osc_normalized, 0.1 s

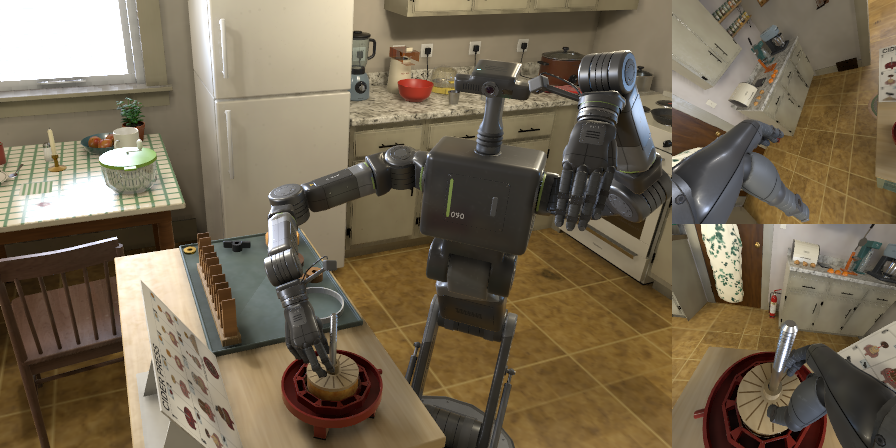R 555 -198 137, -19 38 -91, 90 43 -1, 50, tips 15 15 125, 24 78 126, 6 83 125, -10 41 62, -21 39 56. L 531 215 590, 0 0 -100, -100 0 0, 96, tips 15 12 123, 21 -106 124, 4 -106 125, -13 -107 122, -28 -104 102. Base. Camera 1484 210 999, -82 -35 -46, -40 91 3

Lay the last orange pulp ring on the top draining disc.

[0.018, -0.142, -0.006, 0.001, -0.002, 0.054, -0.02, 0.000, 0.000, 0.000, 0.000, 0.000, 0.000, -0.006, -0.007, 0.000, 0.000, 0.000, 0.000, 0.003, -0.005, 0.007, 0.000, 0.000, 0.000, 0.000, 0.000, 0.000, -1.00, 0.000, 0.000, 0.000, 0.000, 0.000, 0.000, 0.000, 0.000, 0.000, 0.000, 0.000, 0.000, 0.000, 0.000, 0.000, 0.000, 0.000, 0.000]
